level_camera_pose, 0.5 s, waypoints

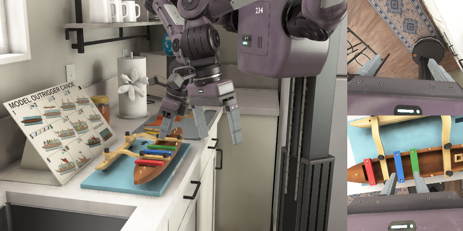R -27 357 1176, -27 96 8, 31 1 95, 40. L 100 254 821, 21 98 -5, -52 16 84, 110. Base. Camera 487, 0 25 97, 100 0 0
R493589544473596508531501595040 L525564455521598495448516584110 B500500500

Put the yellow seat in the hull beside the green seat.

R490591580489598514579500562106 L525563455
